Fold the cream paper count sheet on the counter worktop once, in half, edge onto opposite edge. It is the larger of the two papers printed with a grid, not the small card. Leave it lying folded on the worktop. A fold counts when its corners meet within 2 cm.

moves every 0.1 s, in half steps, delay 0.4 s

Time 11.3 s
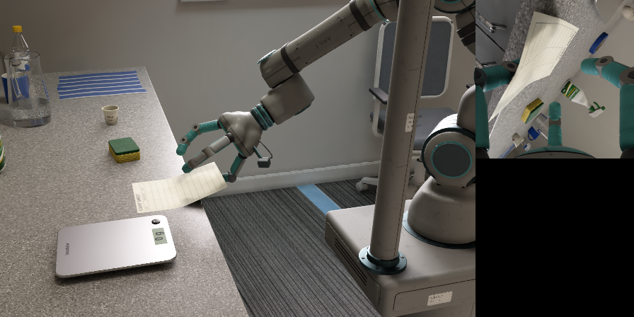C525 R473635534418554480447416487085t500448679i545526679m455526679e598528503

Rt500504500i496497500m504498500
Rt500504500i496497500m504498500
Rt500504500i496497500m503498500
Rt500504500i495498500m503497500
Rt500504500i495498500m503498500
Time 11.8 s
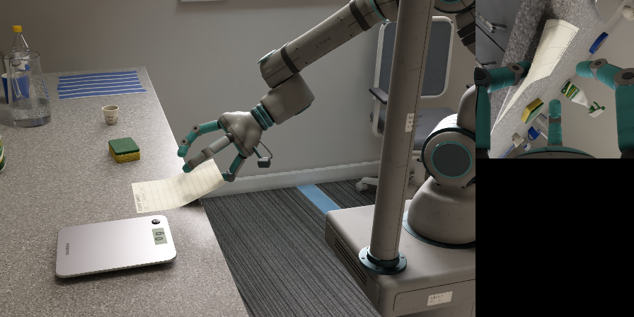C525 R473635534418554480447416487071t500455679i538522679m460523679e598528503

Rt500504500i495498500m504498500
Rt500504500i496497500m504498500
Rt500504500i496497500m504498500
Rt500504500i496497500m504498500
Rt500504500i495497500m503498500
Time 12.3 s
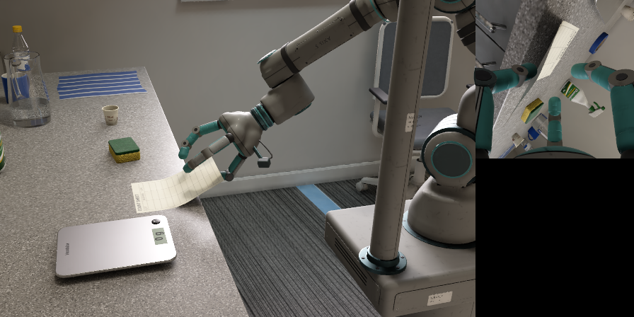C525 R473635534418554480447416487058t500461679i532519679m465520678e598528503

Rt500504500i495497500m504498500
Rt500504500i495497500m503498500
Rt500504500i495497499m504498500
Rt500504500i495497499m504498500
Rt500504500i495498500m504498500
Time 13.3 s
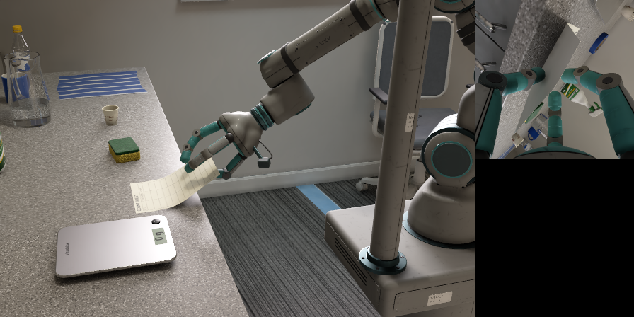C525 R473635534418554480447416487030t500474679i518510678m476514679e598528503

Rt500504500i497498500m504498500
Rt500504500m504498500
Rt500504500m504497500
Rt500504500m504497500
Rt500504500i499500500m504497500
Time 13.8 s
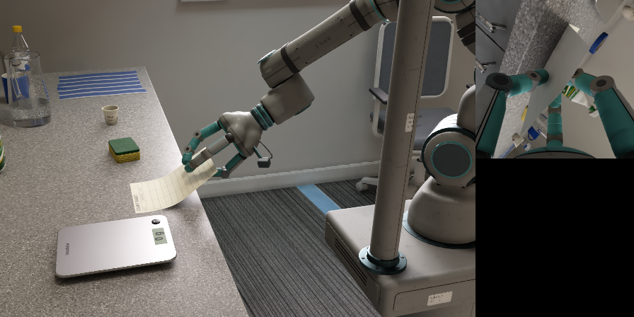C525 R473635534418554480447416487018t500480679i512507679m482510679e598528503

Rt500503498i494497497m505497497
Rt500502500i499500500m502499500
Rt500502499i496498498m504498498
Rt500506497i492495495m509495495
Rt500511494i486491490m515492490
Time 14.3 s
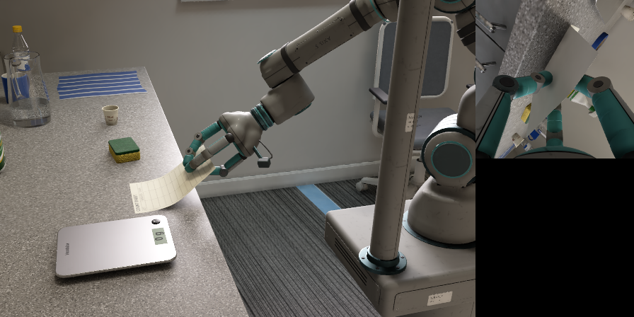C525 R473635534418554480447416487007t500486679i511506679m487507679e598528503

Rt500509495i488493492m511494493
Ri489493493
Rt500508496i490493493m509495494
hold
Rt500507497i491494494m508495495
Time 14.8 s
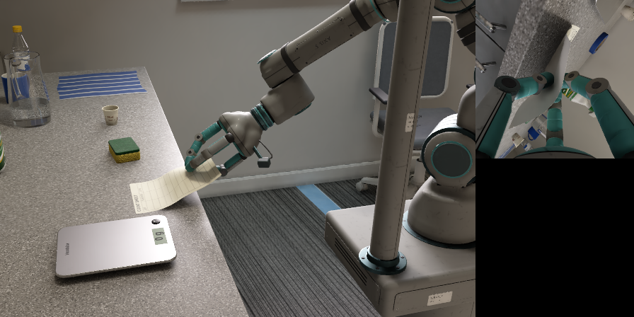C525 R473635534418554480447416487000t500489678i507505677m492505677e598528503

hold
R495486497503498488500t500506497i492494495m507496496
R487466494506498473500i493495495e499466490
R482454498507500468500t500505497m506496496e498462489
R482456498508502469500t500505498i494495496m505497497
R481456497508502469500t500504498
R479454496509500468500i495496497m504497497
R479456496509500465500
R479456496509500465500t500503498i496496497m503497498
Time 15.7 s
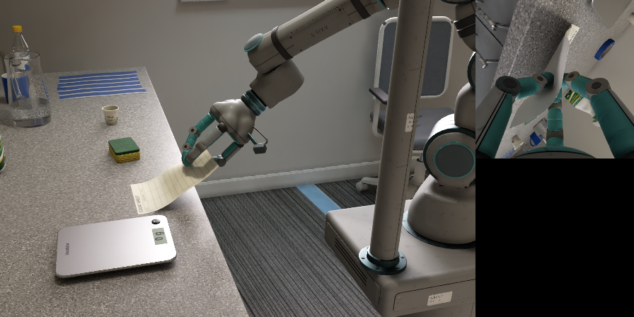C525 R472629533428567481435426484000t500489678i507505678m492505677e598523502

R481460497511500466500
R481464497511502466500m503498498
R482470495509502465500i495496497m504497498
R482472495508500467500t500505498i494496496m505497497
R482474495508500467500i494495496
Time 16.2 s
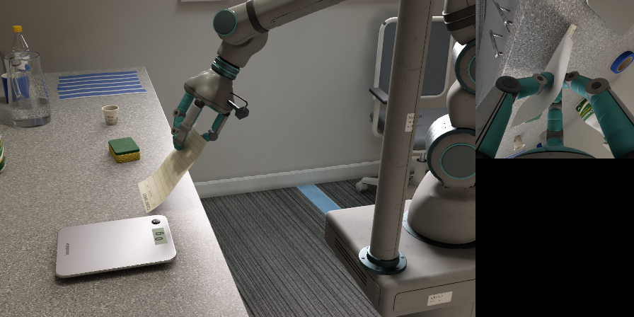C525 R467618532452587487416450479000t500489678i507505678m492505677e593520501

R482474495508500467500
R479480496507500468500i495496496
R474488495507500471500t500504498i495496497m504497498
R467500492506500477500t500503498i496496497m503498498
R460512488503500485500t500503499
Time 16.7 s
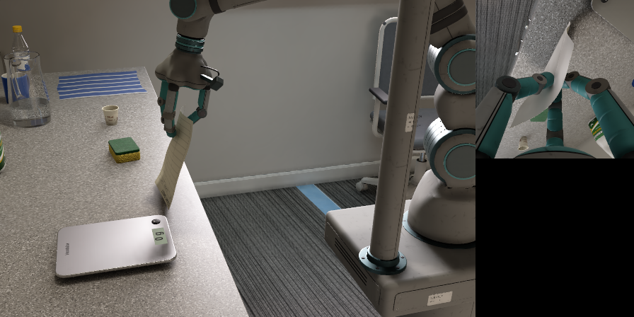C525 R463610531482598496405482476000t500489678i507505678m492505677e576524502

R456524490t500502499i497497498m502498498
R456532490498500506500
R463536490496500517500m502498499
R473536494494500523500
R479534496493500529500
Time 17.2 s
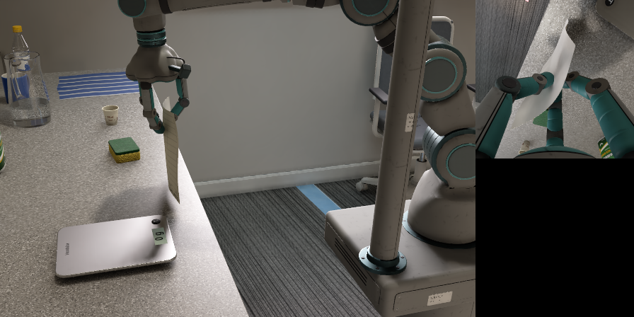C525 R456608530506600501403507476000t500489678i507506678m492505677e556534502

R486532496492498533500
R492526497493500536500
R497520501492500538500
R502516501490500537500i497498498m502499499
R504512501491500535500t500502499
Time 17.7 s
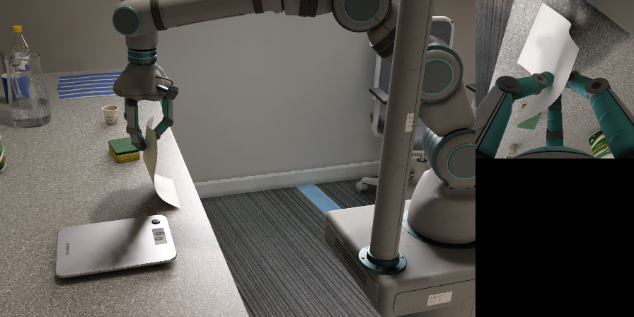C525 R446618527492600498403492476001t500488678i508505678m491505678e555535502

R506510502491500535500
R508508503491500535500i498498499
R508508503492500533500
R506510502492500533500
R506512502492500533500
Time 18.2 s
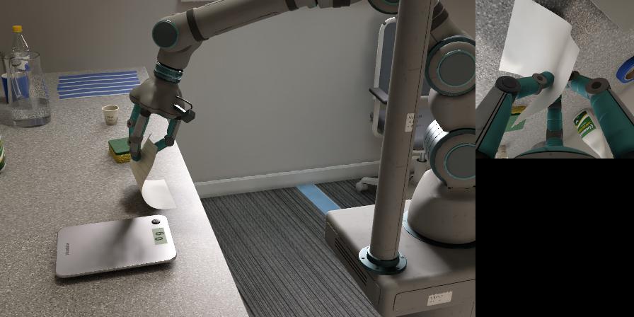C525 R444623527460591490412459478001t500488678i508505678m491505678e570527502

R506510502492500533500
R506510502492500533500m501500499e521520512
R504510501491500532500e521532512
R503510499491498532500e518538512
R503510499491498535500m502499499
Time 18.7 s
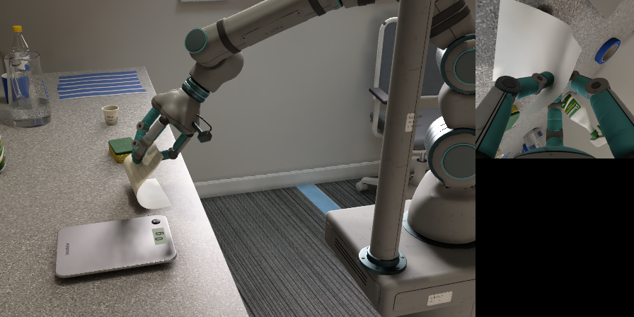C525 R445626527433573483429431482001t500488678i508505678m491505678e579525504

R502506501492498531500t500503499i497498498m503498499
R502500501496498517500
hold
Rt500502499m502499499
R500502500i498498499m501500499
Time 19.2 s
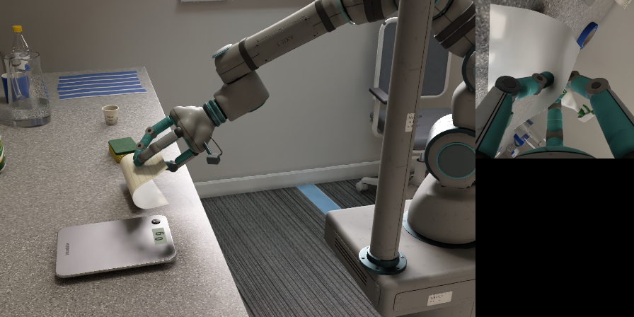C525 R445628527416551480451414488002t500488678i508505678m491505678e584533507

Rt500501499i499498499
hold
Ri499499499m501500500
Ri498499499m501499500
R497500501499498502500t500503499i497498498m503498499
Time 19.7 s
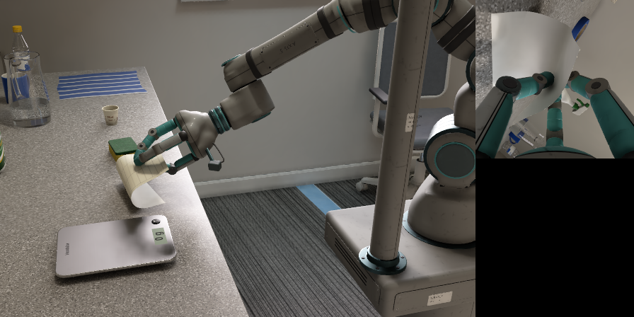C525 R445628527411541478460409490001t500488679i508505678m491505678e585535508

R489506505499488502500
R484516509499478502500
R483518511499476504500t500502499i498498499m501499499
R482518509499478504500m501500499
R484518509498482503500t500501499i499499499
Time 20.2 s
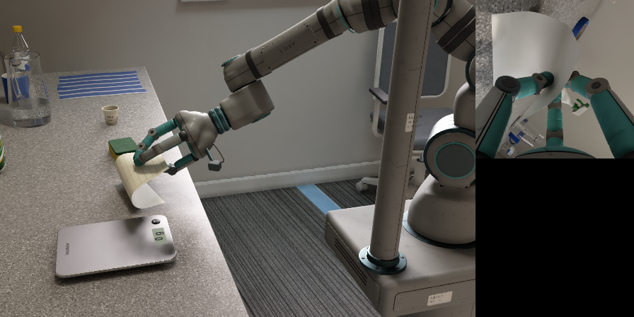C525 R445628527411541478460409490001t500488678i508505678m491505678e584536508

R488520504499486502500t500501500m501500500
R492522502i499499500m500499500
R494520501499498502500
R499512502
hold
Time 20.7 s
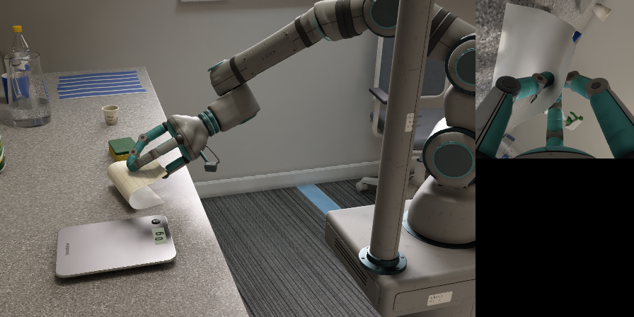C525 R441633529417538460466408484001t500488679i508505678m491505678e573542516

hold
hold
R499500497508498488500i499499499m501500499
R497502498514496476500t500497500i503501500m497502500
R496498499516496472500t500491500i510505500m492505500
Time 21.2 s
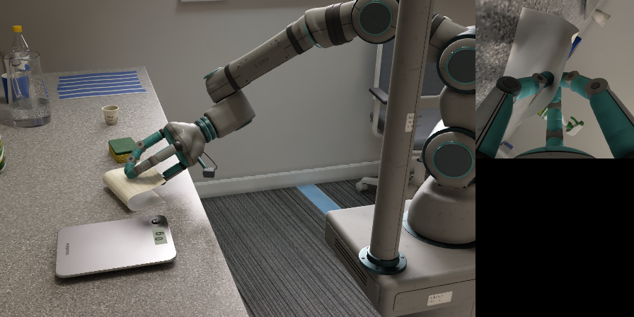C525 R440637529418537457467407483002t500488679i508505679m490505679e570545519

R498502499514496471500t500488500i513507500m489507501
R497500498516498472500t500490500m490506501
R497500498516498472500
R497500498516498472500
R497500498516498472500
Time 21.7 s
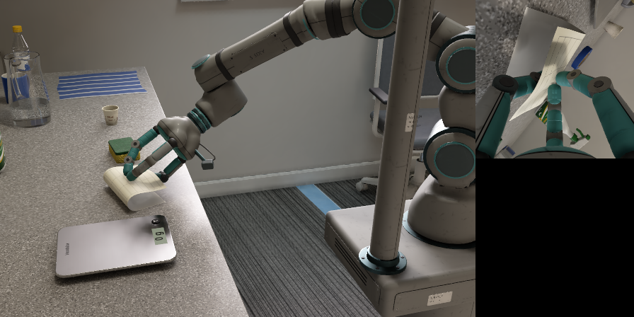C525 R440638529425551458455414475008t500485679i511506679m488507678e569542516

R495500497516500472500
R495500497516500472500
R497500498518500473500
R497502498518500473500
R495502497516498472500
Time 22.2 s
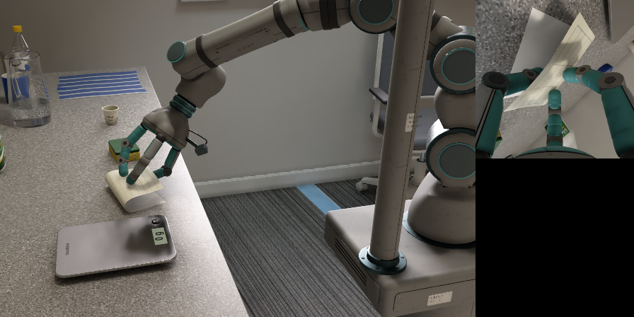C525 R439639529444576467434435461030t500475679i521512679m478513679e565539512

R497502498515498474500
R498500499510500485500
hold
hold
R500500500500500500500
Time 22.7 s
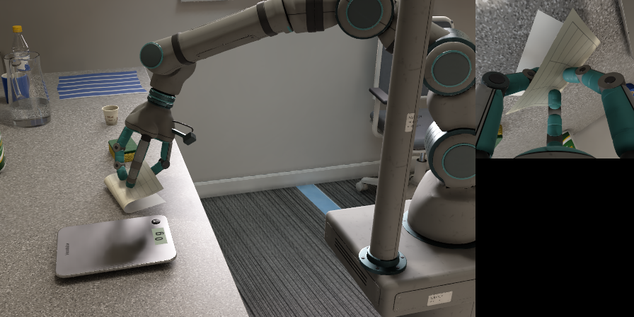C525 R439639529464591478422458453031t500475679i521512679m478513679e558540508

R500500500501500498500t500495500i505503500m496503500
R501498498508500488500t500483500i516509500m485509500
R501496498513500477500t500472500i525515500m476514500
R500496500516500472500t500476500i522513500m478512500
R502498501515500474500
R500498500510500485500
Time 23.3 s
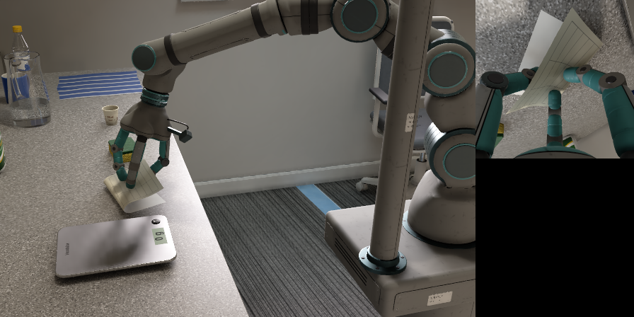C525 R439640529472595483419467451036t500472679i523514679m476514679e555541507

hold
hold
hold
R499500504500490500500
R498500511500480500500
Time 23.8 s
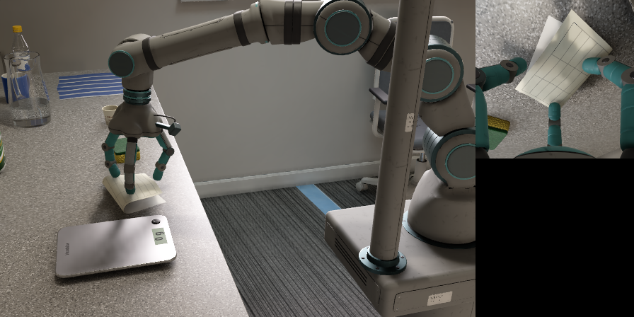C525 R440639529491599494415489449090t500445679i547528679m452527679e547547504

R497500512500476500500
R495498511500478500500
R497498508500486500500
hold
hold
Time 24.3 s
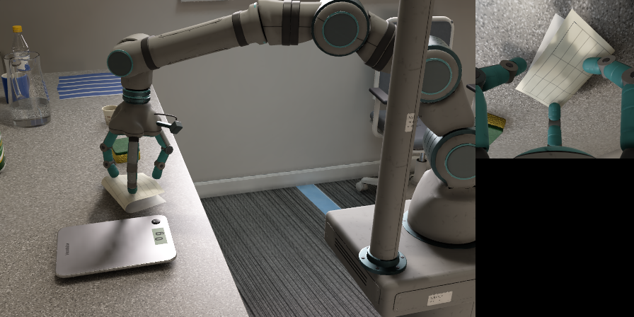C525 R440639531492599494420489440091t500445679i548528679m452527679e546547505

hold
hold
R493504496508498491500
R486510493517498482500
R487516491520498477500
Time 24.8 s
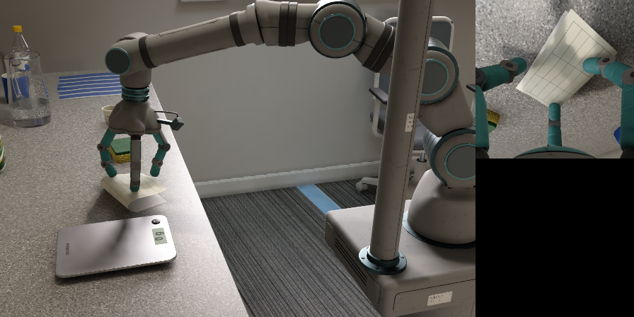C525 R439639532492599493426489434091t500445679i548528679m452527679e545548506

R488514492519498479500
R493514496516498484500
R497516498512500489500
R498516499507500493500
R499516497
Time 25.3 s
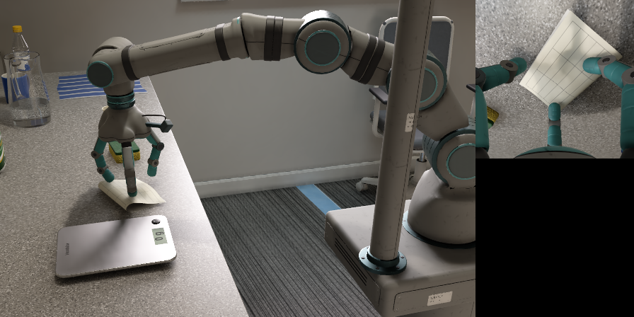C525 R437641531505600505427507432091t500444679i548528679m452527679e538555503

R500508500
R500504500498500503500m500501500
R502496501491500511500
R503488502482500519500
R502482501479502524500
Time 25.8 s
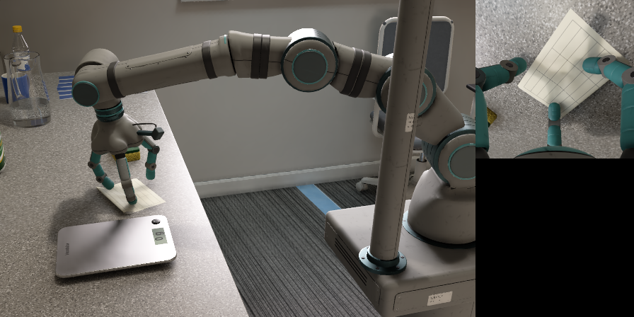C525 R437645531513598512428518433091t500444679i548528679m452527679e532563500

R501484498477502523500
R502488494479504524500
R500490493479508524500
R499492490479508524500
R499494490479506524500
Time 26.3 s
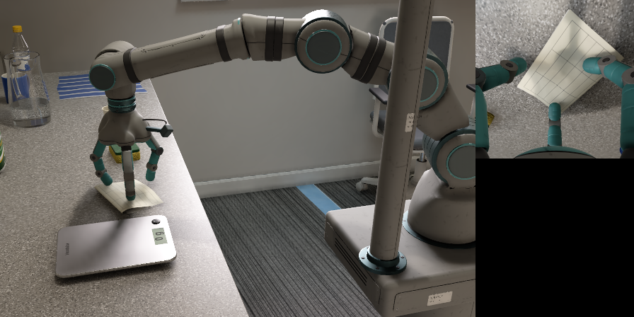C525 R436643530498600499426498432091t500444679i548528679m452528679e539555503

R499496490482506519500
R500498493488506514500
R497504493496504502500
R494510494506502492500
R494514494514500483500
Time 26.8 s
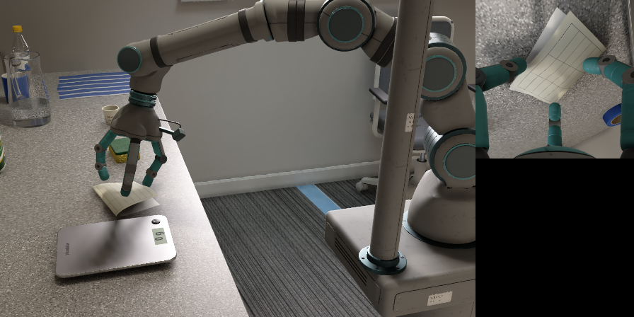C525 R435640527475595480426468440091t500444679i548528679m452528679e549545507

R493514493517500478500
R493516493518500476500
R494516494518500476500
R495516497518500476500t500499500
R495516497516500479500
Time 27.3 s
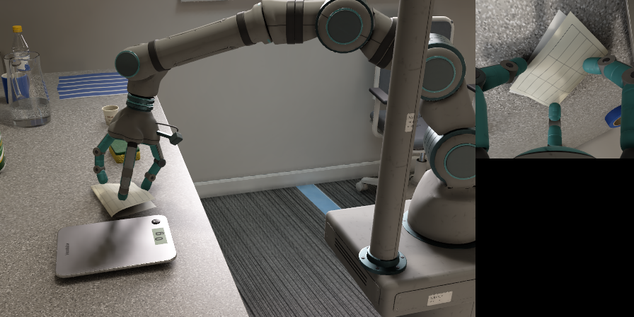C525 R434642525480597484423474441091t500445679i548528679m452528679e549546506

R497510498509500489500
Rt500499500
hold
hold
R513496506498500503500
